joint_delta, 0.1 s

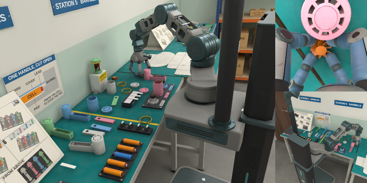R joints 69 -50 53 73 0 55 -51, 578 -310 17, 0 0 -100, 84 54 0, 34, tips 0 -26 155, 26 0 156, 0 26 156, -26 0 156. Torso joints 573. Base. Camera -200 849 592, 51 -73 -45, -84 -54 -8

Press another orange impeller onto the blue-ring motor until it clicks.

R508488473486500540489484t500515493i475500487m500475487r525500487 T499 B500500500
